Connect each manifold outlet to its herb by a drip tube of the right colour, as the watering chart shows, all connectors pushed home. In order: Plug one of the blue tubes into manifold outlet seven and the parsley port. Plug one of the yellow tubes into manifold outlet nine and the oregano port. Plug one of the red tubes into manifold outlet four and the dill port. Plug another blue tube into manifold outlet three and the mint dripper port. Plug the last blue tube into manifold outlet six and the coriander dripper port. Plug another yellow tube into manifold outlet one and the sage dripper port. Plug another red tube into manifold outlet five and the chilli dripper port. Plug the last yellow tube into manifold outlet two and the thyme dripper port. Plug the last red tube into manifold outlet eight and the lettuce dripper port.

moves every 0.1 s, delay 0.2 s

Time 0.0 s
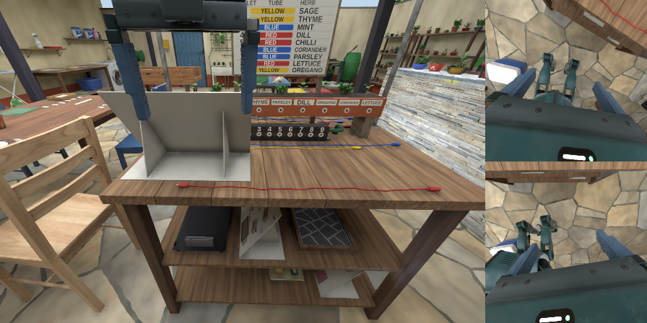C531 R592507302499600501598500519110e610488238 L491519303501600500598499519110e434480256 E489531

hold
R500499500 L500499500
R500495500e500495500 L500495500e500495500
R500489500e500489500 L500489500e500489500
R500484500e500483500 L500484500e500483500
R500480500e500480500 L500480500e500480500
R500475500e499477501 L500475500e501478500
R500472500e498476501 L500472500e502478500
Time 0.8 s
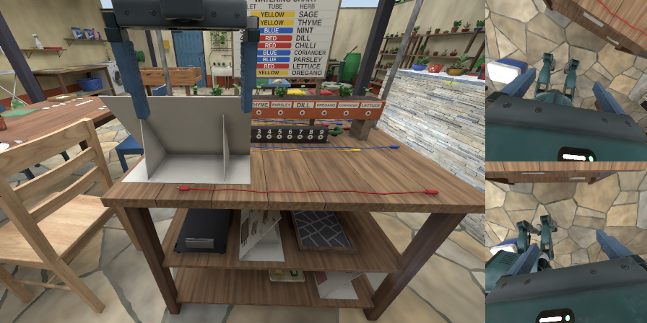C531 R593506302500600501598500519110e610488238 L491519303501600500598499519110e435480256 E489531

R500475500e498477501 L500475500e501478500
R500479500e500478500 L500479500e500479500
R500480500e500479500 L500480500e500479500
R500480500e501480500 L500480500e499479500
R500479500e500479500 L500479500e500479500
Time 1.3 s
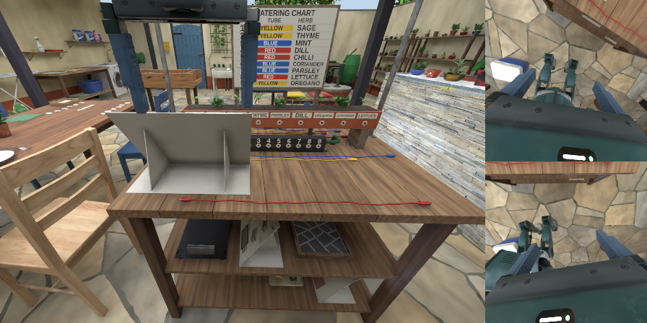C531 R593505302500600501598500519110e609487239 L491517303501600500598499519110e435479256 E489531

R500480500e500479500 L500480500e500479500
R500479500e500479500 L500478500e500479500
R500480500e501479500 L500479500e500479500
R500479500e500479500 L500479500e500479500
R500480500e500479500 L500480500e500479500
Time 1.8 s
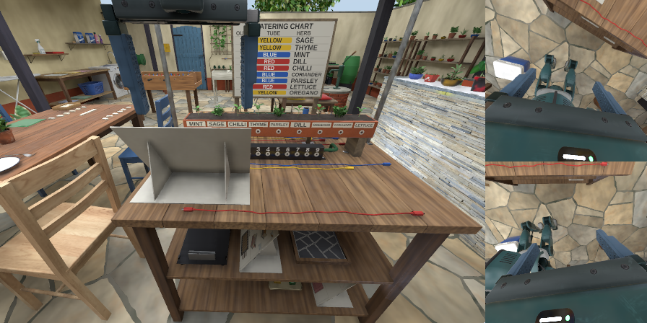C531 R592505302500600501598500519110e609487239 L491517303501600500598499519110e435479256 E489531

R500479500e500479500 L500479500e500479500
R500479500e500479500 L500479500e500479500
R500479500e500479500 L500479500e500479500
R500479500e500479500 L500479500e500479500
R500479500e500479500 L500479500e500479500
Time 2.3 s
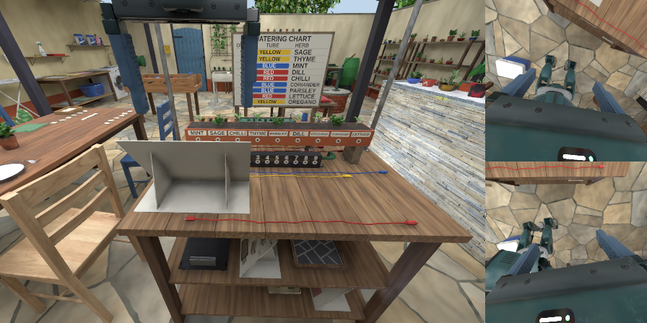C531 R593505302500600501598500519110e609487239 L491517303501600500598499519110e435479256 E489531

R500480500e500479500 L500480500e500479500
R500480500e500479500 L500480500e500479500
R500480500e501480500 L500481500e499479500
R500482500e502480499 L500483500e498479500
R500488500e503484499 L500488500e498482500
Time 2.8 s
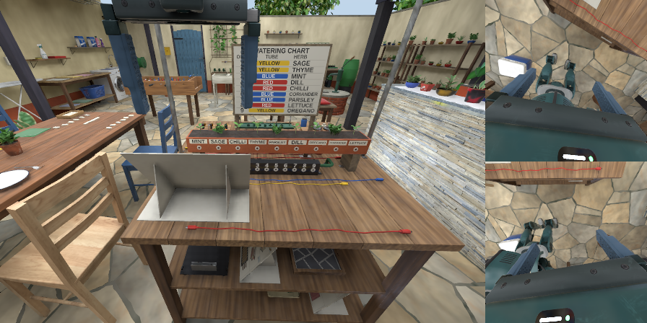C531 R593505302500600501598500519110e609487239 L491517303501600500598499519110e435479256 E489531

R500494500e502491499 L500493500e499490500
hold
R500499500
hold
hold
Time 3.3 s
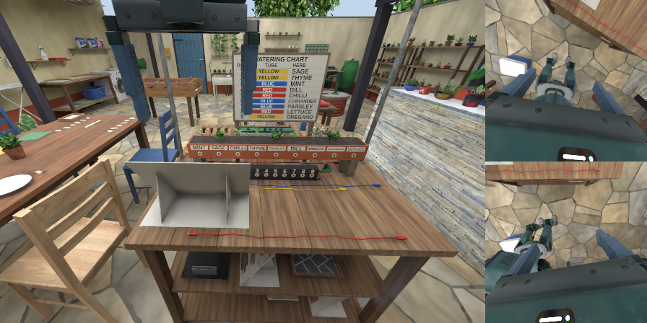C531 R592507302499600501598500519110e610488238 L491519303501600500598499519110e434480256 E489531

hold
E507503
E525510
E543518
E548519
hold
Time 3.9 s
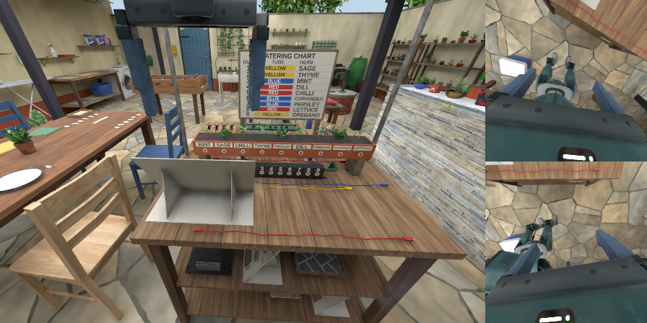C532 R596506298500600501599500514110e611487233 L495519303501600500599499514110e436479259 E492532

hold
hold
hold
hold
hold
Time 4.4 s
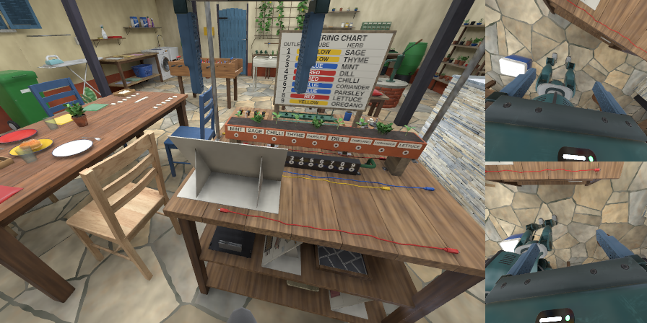C536 R606505284500600501600500500110e611486218 L506517304501600500600499500110e442478269 E500535

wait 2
R501500500
R502501499501502501500
R504502497502504502500
R506503496503505502500 L500500500
R507505495503506503500
R508506494504508504500
R509508494504509505500
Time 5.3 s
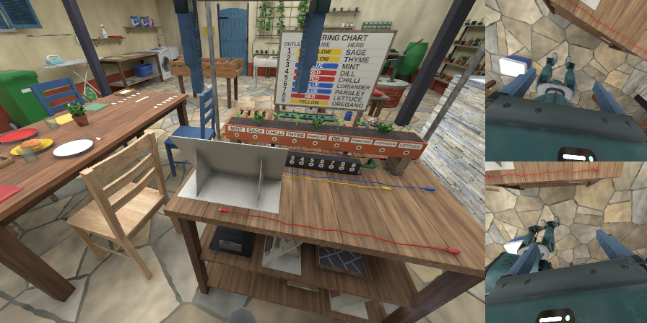C536 R607505283498600503600502495110e612487216 L506517304501600500600499500110e442478269 E500535

R510510494505510506500
R510512494505511507500
R509513494506512508500
R508514495506512509500
R506516497506512510500
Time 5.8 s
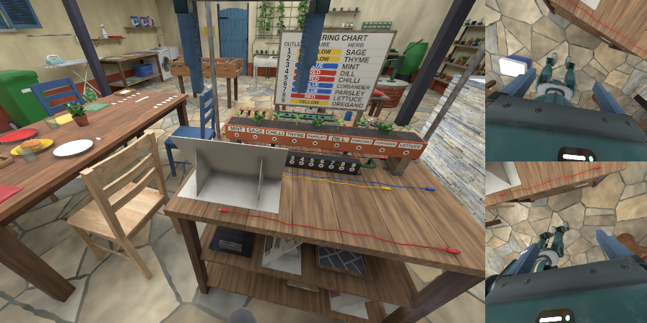C536 R612510280489599513597513480110e617495209 L506517304501600500600499500110e442478269 E500535

R505518499505512512500e515529488
R502519502505512512500e516532491
R499520505505511513500e516534494
R496521507504510513500e515535497
R493522510503508513500e515535502
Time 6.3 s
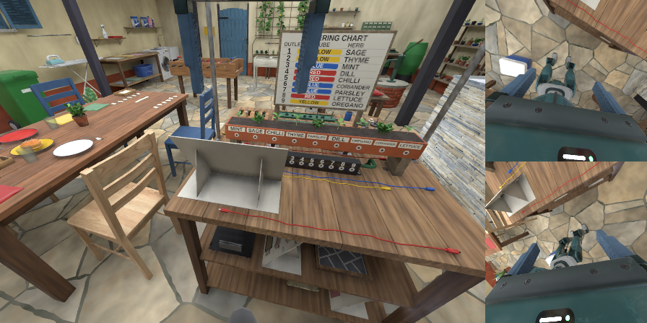C536 R615519279475593527586534462110e625509202 L506517304501600500600499500110e442478269 E500535

R490523513502505512500e515536507
R486524517502502511500e515536513
R483524520502500508500e514534518
R479523522502497506500e513532524
R474522524501494504500e512528529
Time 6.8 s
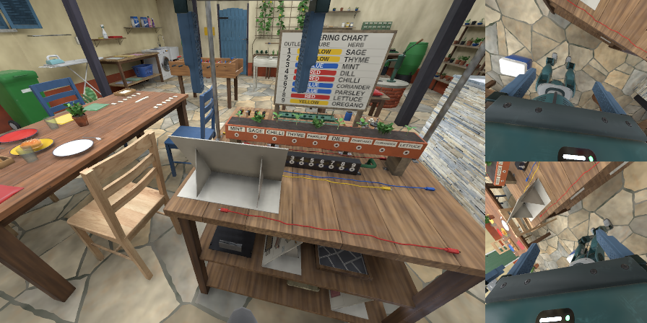C536 R611530285458584536570554455110e633527204 L506517304501600500600499500110e442478269 E500535

R470520525501492501500e510522534
R467517524502492498500e508516536
R464513522503491496500e506511537
R462509521503490495500e504504538
R461508519504490493500
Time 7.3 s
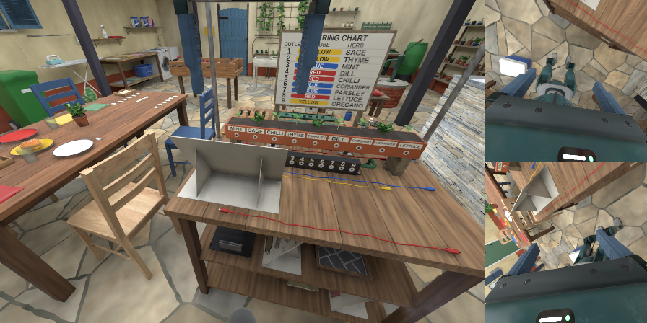C536 R597542297451581533572559463110e638541219 L506517304501600500600499500110e442478269 E500535

R462506516504491491500
R463504513505492490500e497489533 Le500500500
R466502510506492489500e494481528
R467501508507492487500e493477527
R469501507507493486500e492473524
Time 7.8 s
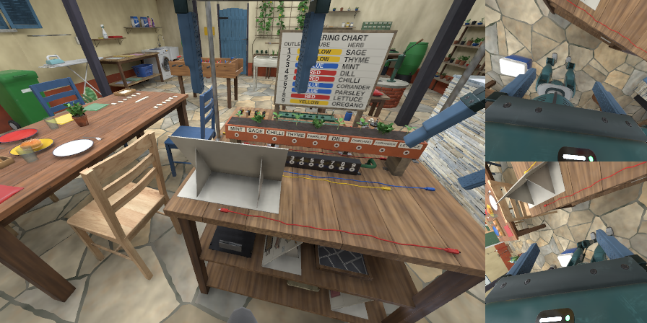C536 R578545306456585530584550479110e638540238 L506517304501600500600499500110e442478269 E500535

R475502505506495487500e491475520
R481501504506495488500e491475515
R485501502506496488500e490474511
R488500502506497488500e491474507
R490500502506498489500e490475505
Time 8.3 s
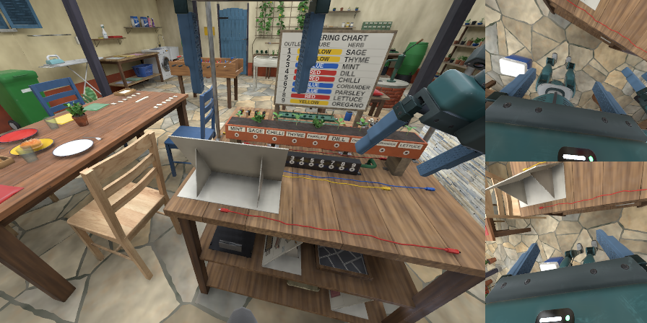C536 R564546310473589536595531494110e634527250 L506517304501600500600499500110e442478269 E500535

R493500502506499490500e491478503
R496500501505499490500e492480501
R498500501505499491500e492482500
R499500501504500493500
R500499500503500494500e495487498
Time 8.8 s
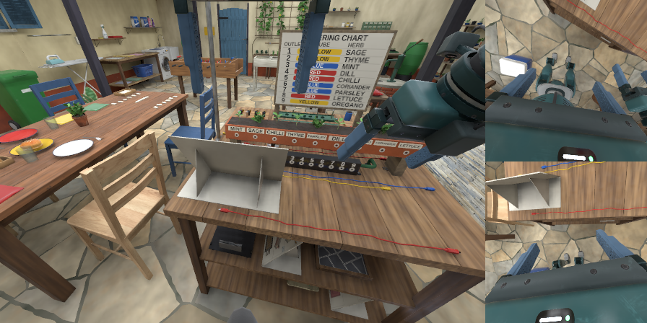C536 R559546311490589545599511499110e629515253 L506517304501600500600499500110e442478269 E500535

R501499500502500495500
R500499500502500497500e496491497
R500500500501500498500
hold
hold
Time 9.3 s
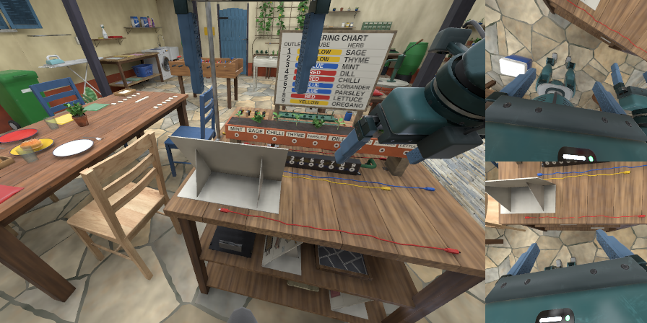C536 R559546311499587549600501500110e626509252 L506517304501600500600499500110e442478269 E500535

B501499499
B504496497
B510491493
B517486487
B524480482
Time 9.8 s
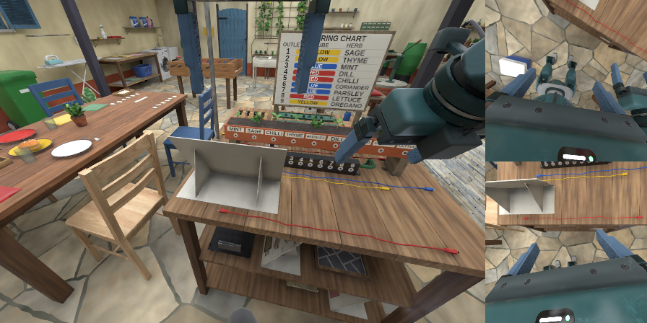C536 R559546311500587550600500500110e626508252 L506517304501600500600499500110e442478269 E500535

B529474478
R501501501 B534470474
B537467471
B540464469
B542462468
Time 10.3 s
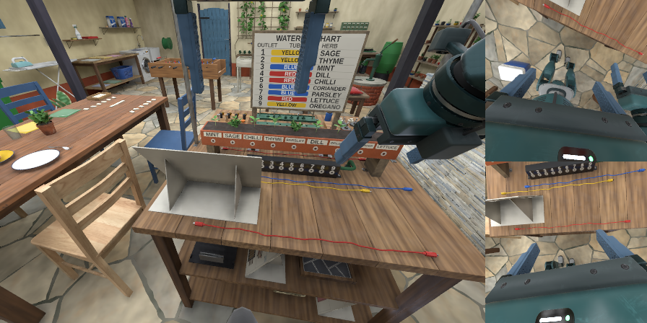C536 R559546311500587550600500500110e624508251 L506517304501600500600499500110e440478266 E500535

B543461466
B543460466
B542462467
B540464469
B537467471
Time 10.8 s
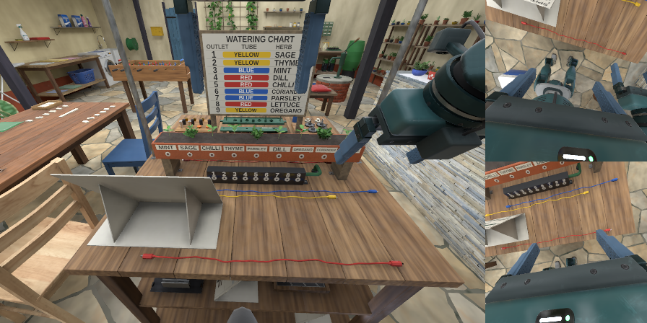C536 R559546311500587550600500500110e624508251 L506517304501600500600499500110e439478266 E500535

B533470475
B529475478
B523480482
B517485487
B510491492
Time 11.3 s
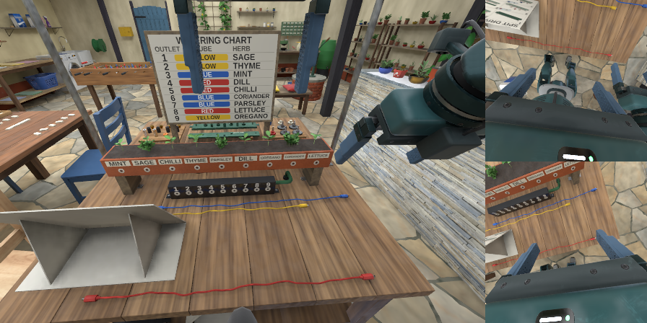C536 R559546311500587550600500500110e625508251 L506517304501600500600499500110e440478267 E500535

hold
hold
hold
hold
hold
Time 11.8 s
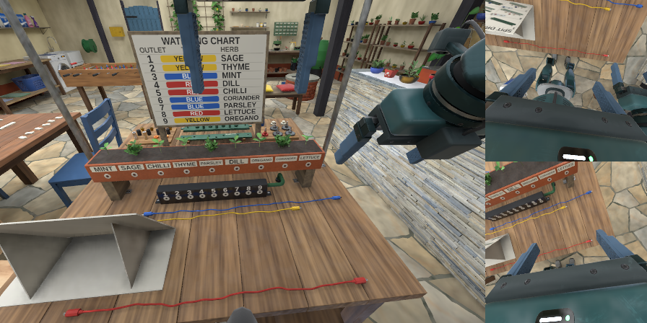C536 R559546311500587550600500500110e626508252 L506517304501600500600499500110e442478269 E500535

hold
hold
R500500500500500500460 L499501500500500500460
R502504504500502500460 L496505503501498500460
R505508509499504500460 L490511508502495501460
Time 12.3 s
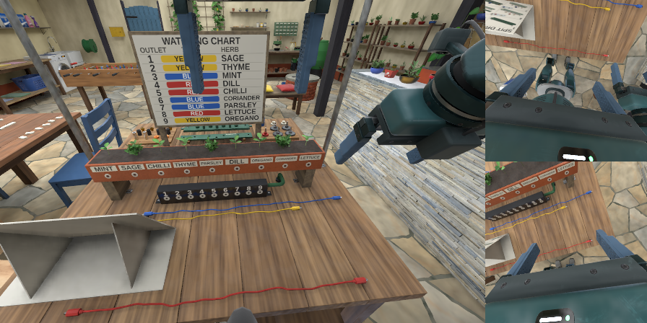C536 R559546311500587550600500500109e626508252 L506517304501600500600499500110e442478269 E500535

R508515515498507500460 L481520514504490502460
R512521521497509501460 L473528519505486503460
R515526528497512501460 L466536523507483504460
R518530531497515501461 L462541527508480504460
R519532533497516501500e493502518 L460543528508479504463e477509506
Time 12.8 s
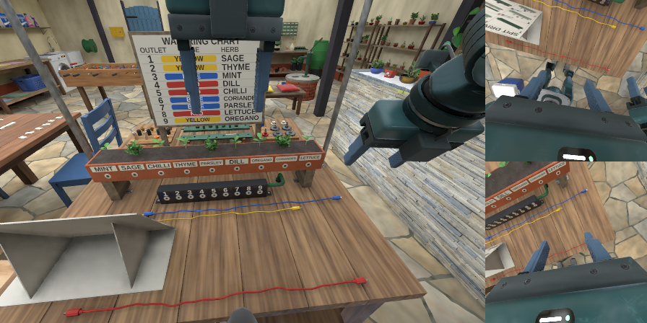C536 R563553318504588547599501489064e626509255 L498527311497600506599502516069e437478269 E500535

R519532533497515501500 L459543528508479504500e476515513
R518532533497515501500 L459543528509479504500e479516513
R518532532497515501500e492514524 L459543528509479504500e481518515
R518532532497515501500e492516525 L460543527508479504500e482521517
R518532532497515501500 L460544527508480504500e482525520
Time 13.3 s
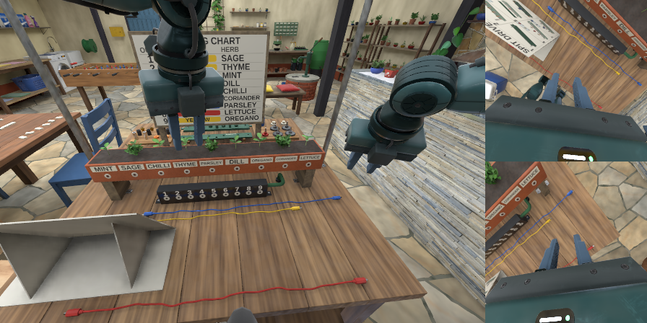C536 R573570335515591538592501462030e622511265 L477549325486597517585503552027e425484273 E500535

R518532533498514500500 L460544526507480505500e482530522
R518532532499514499500 L460545526507481505500e482536523
R517533531501513498500e489521523 L462546525505482504500e483540523
R517533531502512498500e489524522 L463547524504483504500e484543521
R517534531503511497500 L464547523503484504500e489541519
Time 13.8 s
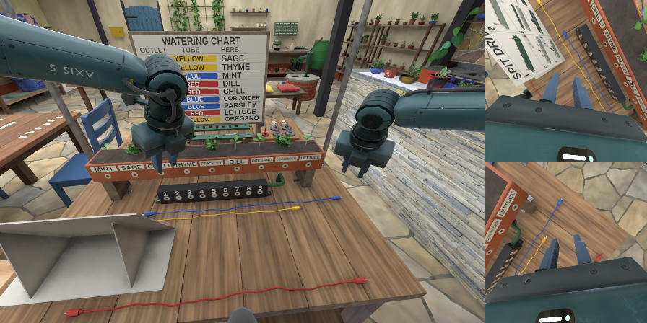C536 R582587352523593529579499439030e616518278 L456573339471593521561501579027e416498284 E500535

R517533531503511497500 L463548522502485505500e493540517
R516533530503511497500 L463547522502485504500e496538515
R516534530504511497500 L464548522502484504500e500537514
R516534530504510497500 L464548522502485504500e501541513
R516534530503510497500 L465548521502485504500e505539512
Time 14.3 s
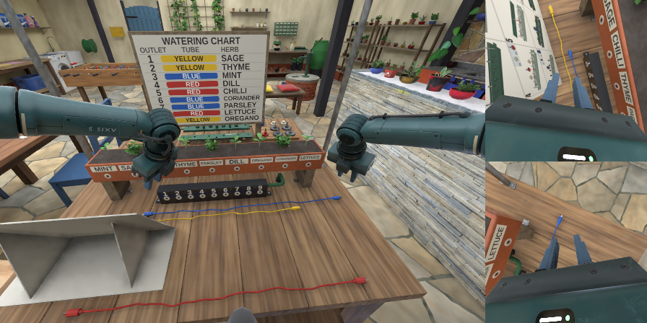C536 R591604368534590527565499424030e608529290 L437597351459590514535501594027e410519294 E500535

R514534526503509497500 L469546519502487503500e509535511
R511535521503508497500 L476544516502490503500
R508536515502505498500 L484543511501493502500
R505537509501503499500 L491540507501496501500
R502534504 L497535503e507530503
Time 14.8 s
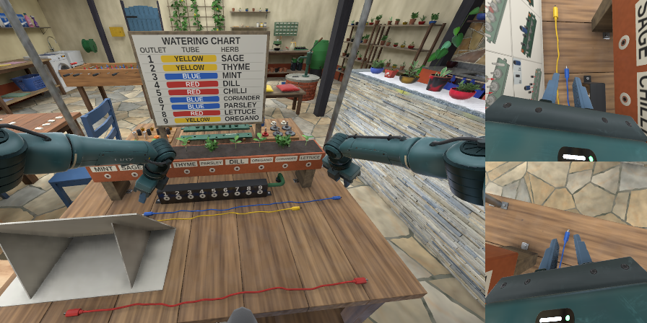C536 R599623381543587525551500414030e594544300 L421622361451587505512500599027e414539300 E500535

R500529501 L500529501e504525500
R499520500 L501521500500500500500
R500513500 L501513500
R501507500 L501507500
R500503500
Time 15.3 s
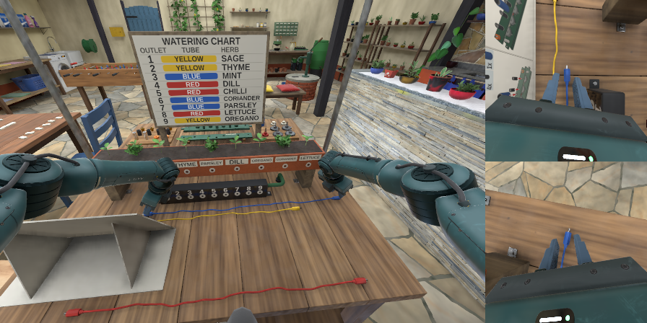C536 R599637383544587525550500413030e585558302 L419638363450587504509500600027e418553301 E500535

hold
hold
hold
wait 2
R503505502 L497502501
R506510503 L494505502
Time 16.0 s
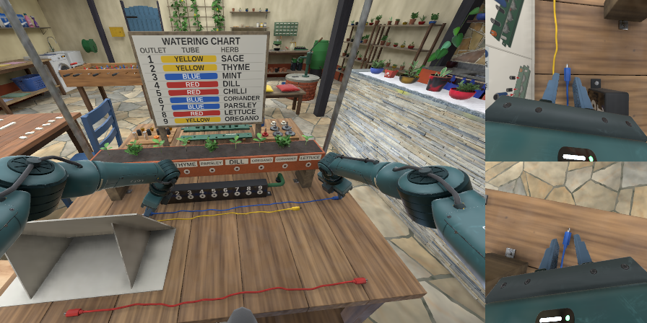C536 R599639383543587525550500413030e584559302 L419639363450587504509500600027e419554302 E500535

R505510502 L492507502
L493507502
R500505500 L496508502
R499508500 L499510501
R499509500 L500509500
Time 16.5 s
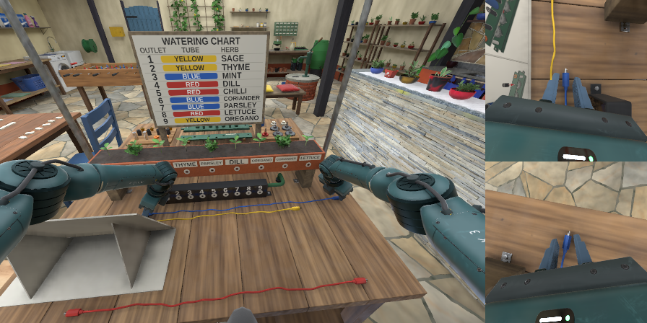C536 R601642384543587525550500413030e581563302 L416641363450587504509500600027e419556301 E500535

R500507500 L500506500
L500503500
hold
hold
R501500500500501500470 L500500500500500500473
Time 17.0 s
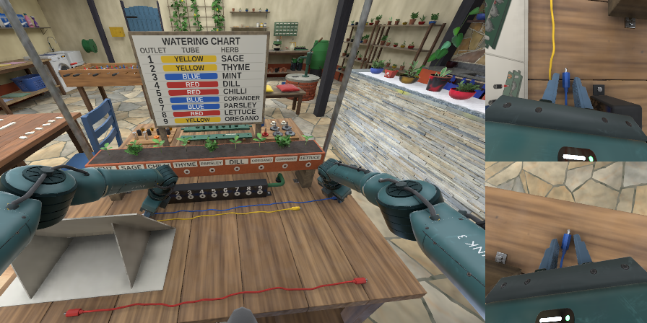C536 R601645384543587525550500413030e578567302 L416645364450587504509500600027e421558301 E500535

hold
hold
hold
hold
hold
hold
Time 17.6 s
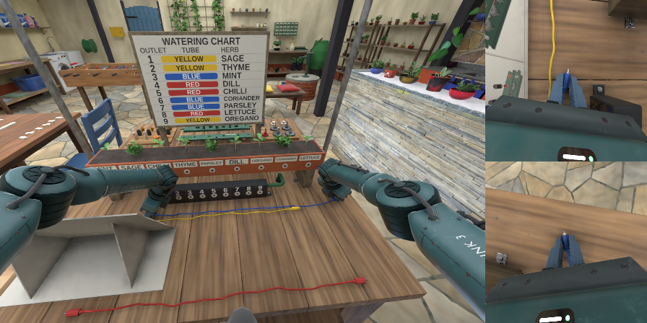C536 R601645384544587524549500413013e577567302 L416645364450587504509500600013e421558301 E500535

hold
R498495500 L501495500
R496488499 L501487500
R494476498 L502476500500501500500
R490469497500499500500e522465500 L503467500500502500500
R485464495500498500500e521463499 L508459502500507500500
R480465493500497500500e519469497 L512455503500512500500
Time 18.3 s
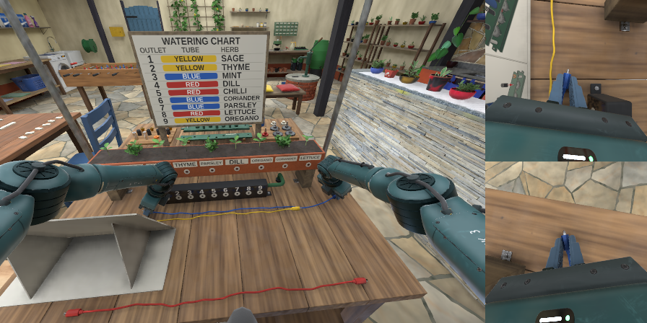C536 R600640383544587524549500413013e582562302 L417640363450587505510500600013e419555301 E500535

R474469493500495501500e516477496 L518453504500519500500
R470476492500493501500e511481497 L523454504500525500500
R468480491500491500500e507481498 L526455505500530500500
R467482490500491500500 L527456506500532500500
R464483490500490500500 L527459506500531500500
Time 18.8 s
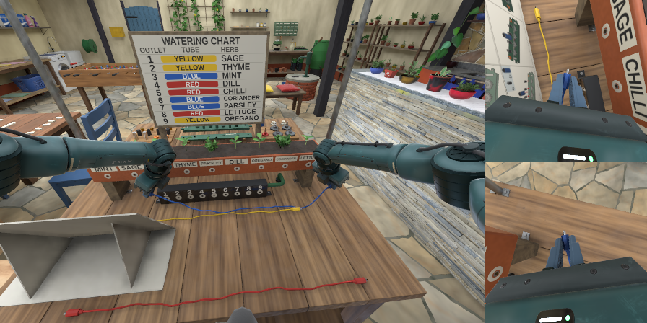C536 R588623380541587528555501417013e591546301 L424616365453587519536499593013e411539299 E500535

R460486489499488500500 L525466505499529500500
R453486488500484500500e496486501 L520473504499526500500
R447487486500481500500e494486501 L515482502500522500500
R441488483500478500500e490488503 L509491501500519500500
R437489483500477500500e486488504 L506496502500516500500
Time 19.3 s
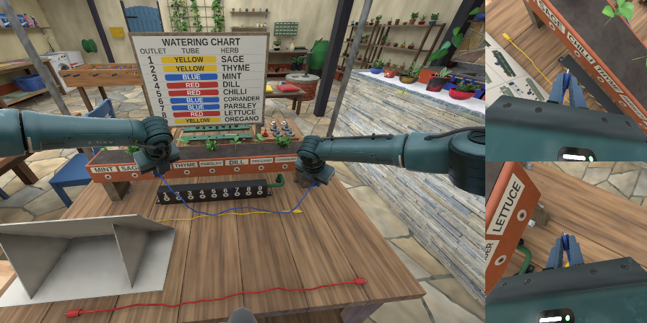C536 R568616375535586536572500430013e592539300 L437597367469586540579500561013e406528293 E500535

R434489482500476500500e483490505 L504499501500515500500
R434490481500475500500e481491505 L504500501500515500500
R434490481500475501500e479492505 L504500500500515500500
R435491481500475501500 L504500500500515500500
R438493484500477500500 L503500500500514500500
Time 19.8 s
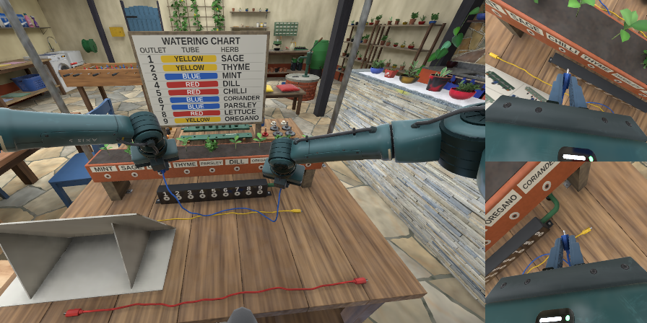C536 R535609365517586548594500466013e585533302 L441594368483586548594500535013e401527290 E500535

R444498487500479500500 L503500500500512500500
R456508496500484500500e476507505 L503500500500509500500
R470519504500489500500e478514505 L502500501500507500500
R483530514500494501500e482519504
R492537520 L500501500
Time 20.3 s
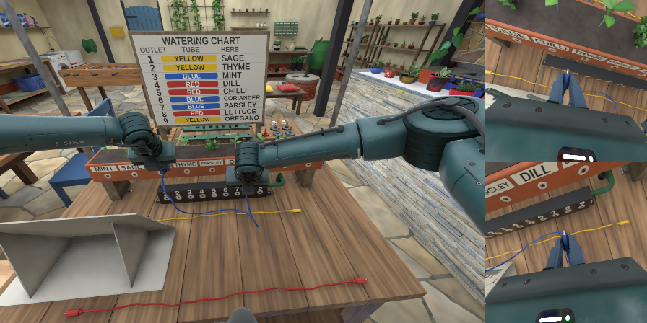C536 R506607358498586551600500504013e572533305 L443594368494586551599500512013e397528287 E500535

R497540524500499500500
R498540524
R498537521
R499531518
R500523513
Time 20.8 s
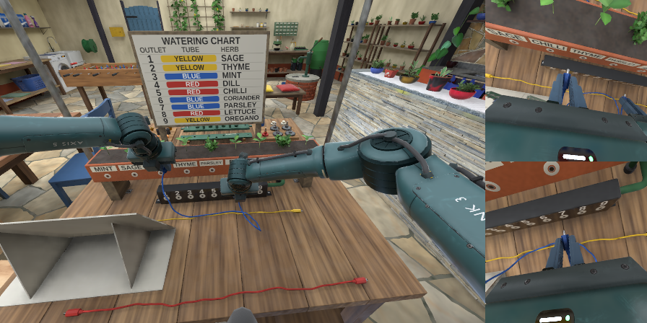C536 R500626368495586550599500510013e562547307 L443594368495586551600500509013e397528287 E500535

R500514509
R500507504
hold
hold
hold
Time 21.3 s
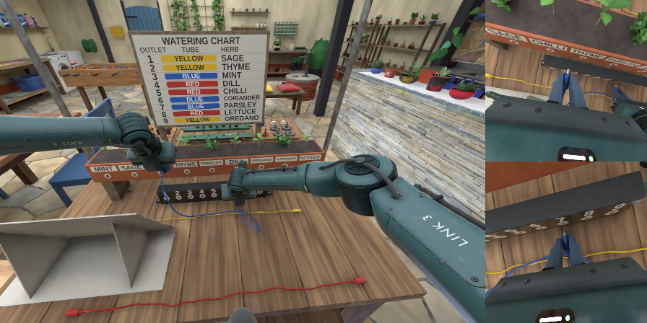C536 R500636375495586551600500510013e556556306 L443594368495586551600500509013e397528287 E500535

hold
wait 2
R500503504500501500500
R500506507
R499505507
R500501507
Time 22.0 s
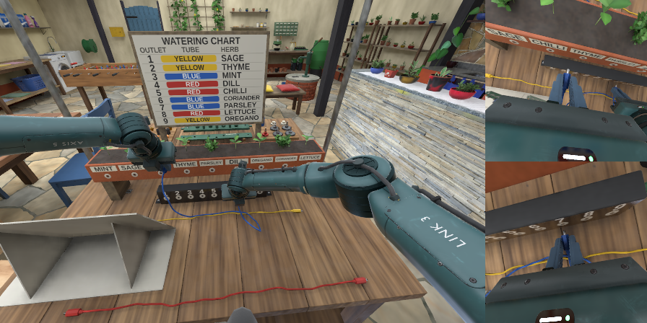C536 R500637375495586551600500509013e556557306 L443594368495586551600500509013e397528287 E500535

R499500507501500501500
R499500507
R499500508
R499499510
R499499514
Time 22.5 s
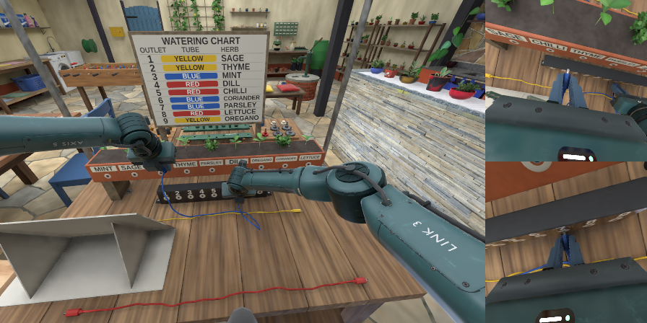C536 R500638379495586551600501509013e553560305 L443594368495586551600500509013e397528287 E500535

R499499517501500500500
R499500519
R499500518
R499499518
hold
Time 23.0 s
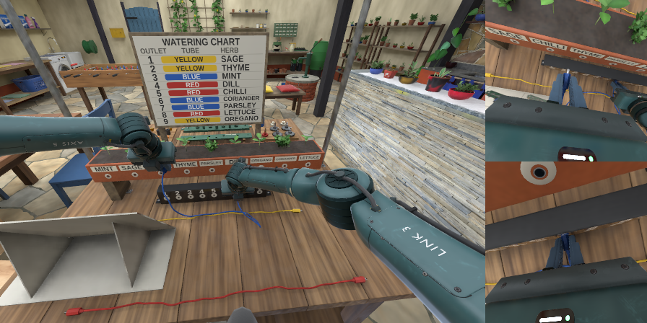C535 R499638382496587548600500509013e548562305 L443594368495586551600500509013e396528288 E500535

R499499516 L499503504
R499499515
R500499511e500496502
R500499507
R500499504
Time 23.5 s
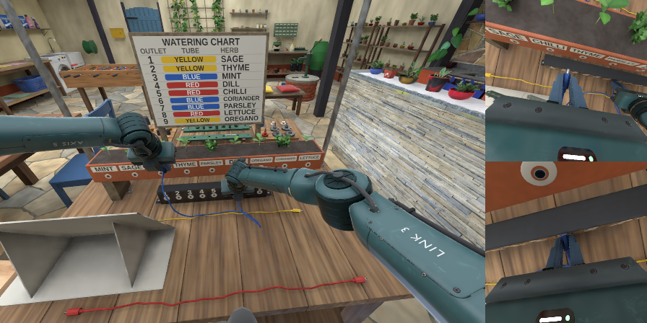C535 R499638382496588548600500509013e548563305 L443594368495586551600500509013e396528288 E500535

R500499503
R500499502
hold
hold
R500499502501500500512
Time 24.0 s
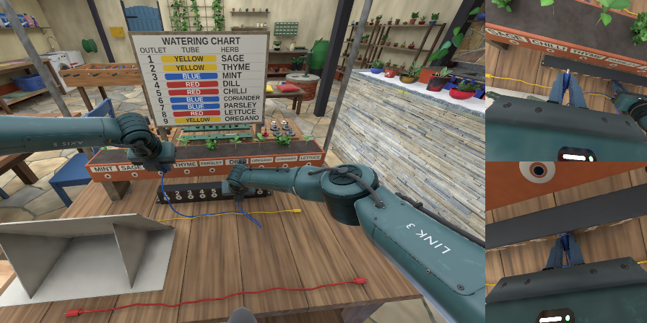C536 R500638381495586550600501509013e550560305 L443594368495586551600500509013e397528287 E500535

hold
hold
hold
R500499500
R500495497
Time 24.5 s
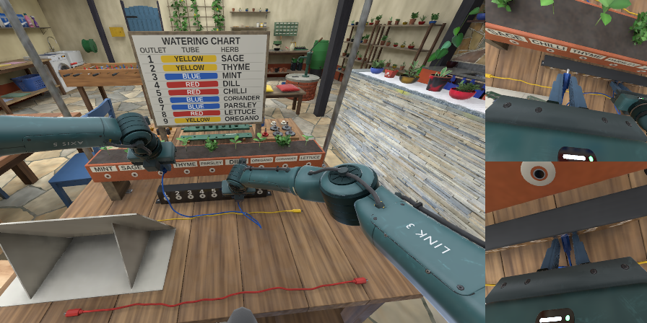C536 R500638381495586551600501509025e550560304 L443594368495586551600500509013e397528287 E500535

R501489494
R502479488
R502470482
R502461477e523464505
R503457475e523461502 Le500500500
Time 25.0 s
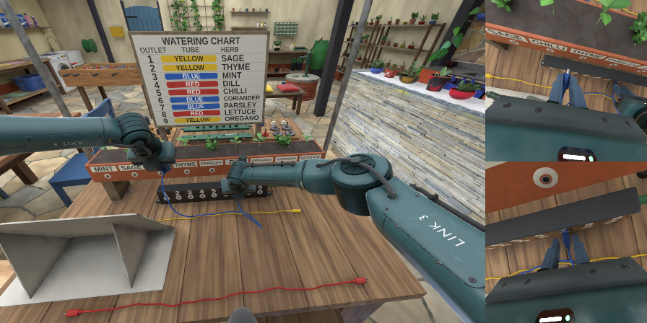C536 R500632378495586551600500509025e554556306 L443594368495586551600500509013e397528287 E500535

R504454474e521461500 L501500500499500500500
R505455474 L503500501
R510461477 L509500501
R518469483 L517500502
R530479490 L529500503
